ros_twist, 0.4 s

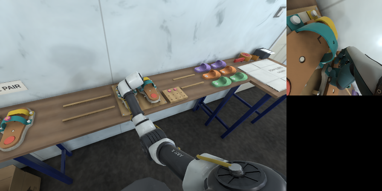R 649 -357 41, 1 -53 -85, 100 -6 4, 10, tips 18 29 107, 18 65 108, 6 43 74, -10 41 64, -21 39 59. Base. Head -30 40. Camera 113 -45 583, 60 -38 -71, -49 -87 5

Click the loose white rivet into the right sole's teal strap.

twist: {linear: {x: 0.023, y: -0.008, z: -0.001}, angular: {x: 0.11, y: -0.25, z: -0.04}}
gripper: {position: 0.010}
thumb: {thumb_x: 0.000, thumb_y: 0.000, thumb_z: 0.000}
index: {index_x: 0.000, index_y: 0.000, index_z: 0.000}
middle: {middle_x: 0.000, middle_y: 0.000, middle_z: 0.000}
ring: {ring_x: 0.000, ring_y: -0.003, ring_z: 0.001}
little: {little_x: 0.000, little_y: 0.000, little_z: 0.000}
cmd_vel: {linear: {x: 0.000, y: 0.000}, angular: {z: 0.000}}
head: {pan: 0.00, tilt: 0.00}
